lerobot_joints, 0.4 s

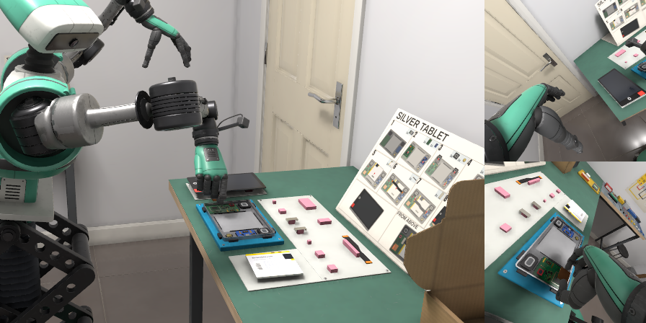R joints 117 30 -113 107 91 -102 162, 457 -140 890, 0 10 -100, 0 -100 -10, 12, tips 17 28 107, 18 64 108, 6 44 65, -10 42 57, -22 42 52. L joints 116 65 -58 126 -90 105 -122, 400 209 1166, 0 0 -100, -100 0 0, 96, tips 15 12 123, 21 -106 124, 4 -106 125, -13 -107 122, -28 -104 102. Torso joints 207. Base. Camera 83 -1512 1494, 29 90 -33, 96 -29 3
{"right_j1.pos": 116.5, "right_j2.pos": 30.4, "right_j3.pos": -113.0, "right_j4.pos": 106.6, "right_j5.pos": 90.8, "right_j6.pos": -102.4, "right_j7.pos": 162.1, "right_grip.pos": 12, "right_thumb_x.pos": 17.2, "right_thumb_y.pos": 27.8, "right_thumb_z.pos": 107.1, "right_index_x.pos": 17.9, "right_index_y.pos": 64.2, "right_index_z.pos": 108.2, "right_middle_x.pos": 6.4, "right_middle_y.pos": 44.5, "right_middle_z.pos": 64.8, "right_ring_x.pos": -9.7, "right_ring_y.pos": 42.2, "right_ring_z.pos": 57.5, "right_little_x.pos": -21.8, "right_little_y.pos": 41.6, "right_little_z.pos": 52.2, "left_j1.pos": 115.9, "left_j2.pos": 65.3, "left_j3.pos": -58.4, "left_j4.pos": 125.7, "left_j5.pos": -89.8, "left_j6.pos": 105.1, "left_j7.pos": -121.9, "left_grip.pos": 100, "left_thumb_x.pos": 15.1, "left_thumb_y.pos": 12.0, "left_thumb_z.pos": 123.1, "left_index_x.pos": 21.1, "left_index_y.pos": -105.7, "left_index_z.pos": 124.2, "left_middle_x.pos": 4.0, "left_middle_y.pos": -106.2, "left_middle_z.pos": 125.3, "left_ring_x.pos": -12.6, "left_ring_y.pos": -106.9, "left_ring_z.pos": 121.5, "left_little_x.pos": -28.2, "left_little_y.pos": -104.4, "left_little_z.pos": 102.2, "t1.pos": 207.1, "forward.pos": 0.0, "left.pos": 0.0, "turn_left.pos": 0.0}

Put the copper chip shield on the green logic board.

{"right_j1.pos": 114.8, "right_j2.pos": 29.7, "right_j3.pos": -113.3, "right_j4.pos": 106.5, "right_j5.pos": 89.9, "right_j6.pos": -101.1, "right_j7.pos": 163.2, "right_grip.pos": 0, "right_thumb_x.pos": 17.1, "right_thumb_y.pos": 31.1, "right_thumb_z.pos": 105.4, "right_index_x.pos": 17.9, "right_index_y.pos": 59.1, "right_index_z.pos": 106.3, "right_middle_x.pos": 6.4, "right_middle_y.pos": 44.6, "right_middle_z.pos": 64.8, "right_ring_x.pos": -9.8, "right_ring_y.pos": 42.3, "right_ring_z.pos": 57.3, "right_little_x.pos": -21.2, "right_little_y.pos": 40.8, "right_little_z.pos": 52.9, "left_j1.pos": 115.9, "left_j2.pos": 65.3, "left_j3.pos": -58.4, "left_j4.pos": 125.7, "left_j5.pos": -89.7, "left_j6.pos": 105.1, "left_j7.pos": -121.9, "left_grip.pos": 100, "left_thumb_x.pos": 15.0, "left_thumb_y.pos": 12.0, "left_thumb_z.pos": 123.1, "left_index_x.pos": 21.1, "left_index_y.pos": -105.6, "left_index_z.pos": 124.2, "left_middle_x.pos": 3.9, "left_middle_y.pos": -106.2, "left_middle_z.pos": 125.3, "left_ring_x.pos": -12.6, "left_ring_y.pos": -106.9, "left_ring_z.pos": 121.5, "left_little_x.pos": -28.2, "left_little_y.pos": -104.4, "left_little_z.pos": 102.2, "t1.pos": 207.1, "forward.pos": 0.2, "left.pos": 0.1, "turn_left.pos": 0.0}
